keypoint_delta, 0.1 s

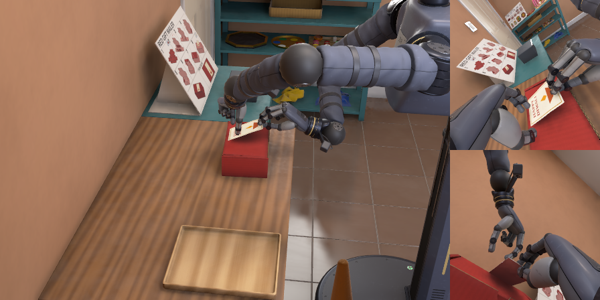R 117 847 1584, -94 34 9, -34 -94 4, 0, tips 15 42 124, 24 53 125, 7 53 124, -11 43 56, -22 42 51. L 37 835 1547, -1 99 13, 10 13 -99, 37, tips 15 -21 124, 24 -73 125, 6 -73 125, -10 -40 66, -22 -39 60. Base. Camera 1763, 0 51 86, 100 0 0

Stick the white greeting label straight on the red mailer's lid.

R505516500t500511496i498494497m499493496r500500500l501499501 L494502541501498484506507476t499500501i500500500m500500500r500500500l501500499
